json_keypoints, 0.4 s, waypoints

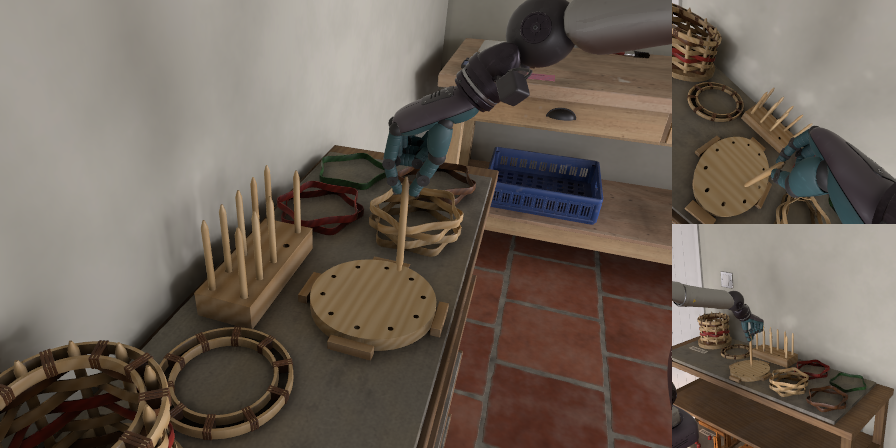R 528 5 200, 7 1 -100, 98 16 7, 0, tips 21 41 124, 21 62 125, 6 35 74, -9 33 67, -20 34 60. Base. Camera 390 637 525, 31 -80 -52, -93 -36 1
{"arm": {"points": [518.9, 4.4, 320.1, 517.8, 3.8, 199.7, 537.5, 6.9, 201.1], "thumb": [20.8, 41.4, 124.4], "index": [21.2, 62.0, 125.2], "middle": [5.6, 34.9, 74.2], "ring": [-9.3, 32.7, 67.2], "little": [-19.9, 34.1, 60.5]}, "base": [0.0, 0.0, 0.000]}

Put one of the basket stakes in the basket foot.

{"arm": {"points": [485.0, 7.3, 301.7, 483.2, 6.5, 181.3, 502.9, 9.7, 182.7], "thumb": [21.4, 47.7, 122.4], "index": [20.9, 56.8, 123.8], "middle": [5.6, 34.9, 74.1], "ring": [-9.5, 32.7, 67.4], "little": [-19.3, 34.2, 60.3]}, "base": [0.1, 0.0, 0.000]}
